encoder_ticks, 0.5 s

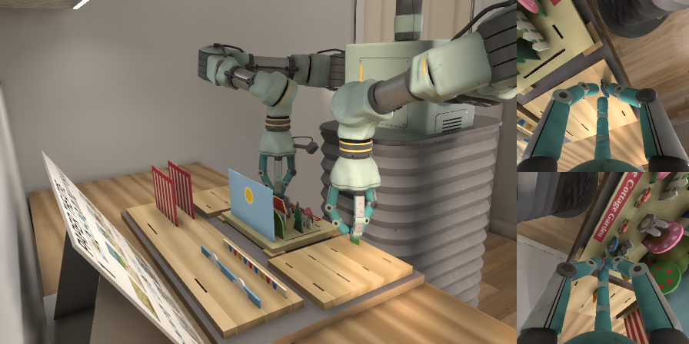R joints 99 26 -104 130 -121 93 -105, 364 -81 75, 5 0 -100, 100 0 5, 2, tips 0 -10 147, 8 5 146, -7 5 146. L joints 107 42 -118 135 -117 82 -112, 355 178 63, 0 -1 -100, -100 0 0, 15, tips 0 16 146, 13 -8 146, -13 -8 146. Torso joints 357. Base. Camera 878 736 408, -47 -83 -28, -86 50 -4
3171,2346,862,3525,667,3107,859,2,0,-10,147,8,5,146,-7,5,146,3264,2521,701,3582,719,2976,771,15,0,16,146,13,-8,146,-13,-8,146,357,0,0,2048

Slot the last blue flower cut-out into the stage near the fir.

3171,2330,828,3582,549,3115,945,0,0,-4,144,5,0,144,-4,0,144,3263,2520,701,3582,720,2976,771,15,0,16,146,13,-8,146,-13,-8,146,357,0,0,2048
